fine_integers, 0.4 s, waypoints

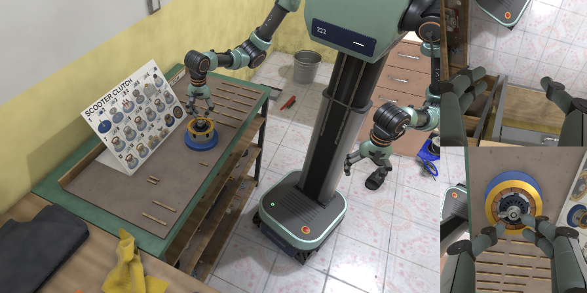R 468 -341 153, 0 -1 -100, 52 -85 1, 23, tips 0 -21 146, 12 19 147, -12 20 147. L 289 277 159, 0 0 -100, -51 86 -1, 78, tips 0 48 145, 12 -47 147, -12 -47 147. Base. Camera 1072 423 940, -48 -51 -71, -72 69 -1
46751,-34121,15349,30175,8489,5,2324,0,-2089,14555,1151,1896,14661,-1151,1995,14673,28877,27722,15897,-8282,30285,-85,7783,0,4796,14535,1151,-4697,14666,-1152,-4696,14668,0,0,0

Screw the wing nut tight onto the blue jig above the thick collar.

41480,-34288,15844,30185,8469,1,5947,0,-3889,14555,1151,3796,14660,-1151,3795,14673,28879,27737,15890,-8282,30282,-75,7853,0,4782,14529,1151,-4763,14665,-1151,-4783,14670,-6,2,0
